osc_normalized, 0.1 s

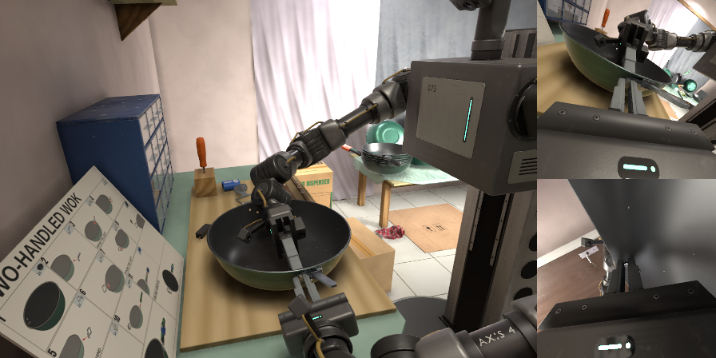R 574 224 87, -4 96 -28, -16 -29 -94, 7. L 571 254 76, -3 -100 1, -97 3 23, 8. Base. Camera 700 729 475, -15 -92 -36, -98 18 -5

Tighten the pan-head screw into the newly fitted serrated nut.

[0.000, 0.000, 0.000, 0.000, 0.000, 0.000, 0.99, -0.002, 0.000, -0.003, 0.005, -0.073, 0.029, 1.00, 0.000, 0.000, 0.000]
